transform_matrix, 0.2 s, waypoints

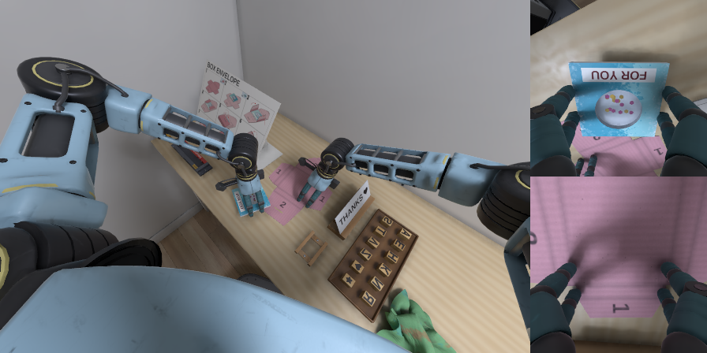R 491 -39 15, 4 10 -99, 93 -36 0, 99, tips 19 -57 131, 19 58 131, -19 59 131, -19 -58 131. L 380 160 53, 0 0 -100, 77 64 0, 100, tips 19 58 132, 19 -58 132, -19 -58 132, -19 58 132. Base. Camera 122 23 587, 54 18 -82, 31 -95 0
right matrix: 0.354 0.934 0.041 0.491 0.929 -0.356 0.097 -0.039 0.105 0.004 -0.994 0.015; gripper: 0.099; thumb: 0.019 -0.057 0.131; index: 0.019 0.058 0.131; middle: -0.019 0.059 0.131; ring: -0.019 -0.058 0.131
left matrix: -0.642 0.767 0.001 0.380 0.767 0.642 -0.002 0.160 -0.002 -0.001 -1.000 0.053; gripper: 0.100; thumb: 0.019 0.058 0.132; index: 0.019 -0.058 0.132; middle: -0.019 -0.058 0.132; ring: -0.019 0.058 0.132
base: 0.000 0.000 0.000

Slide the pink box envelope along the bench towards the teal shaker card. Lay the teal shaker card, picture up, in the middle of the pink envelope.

right matrix: 0.354 0.934 0.040 0.453 0.929 -0.357 0.100 -0.015 0.108 0.001 -0.994 0.014; gripper: 0.100; thumb: 0.019 -0.058 0.131; middle: -0.019 0.056 0.132
left matrix: -0.652 0.758 0.000 0.376 0.758 0.652 -0.002 0.169 -0.002 -0.002 -1.000 0.055; gripper: 0.085; thumb: 0.019 0.051 0.134; index: 0.019 -0.045 0.134; middle: -0.019 -0.045 0.134; ring: -0.019 0.046 0.135
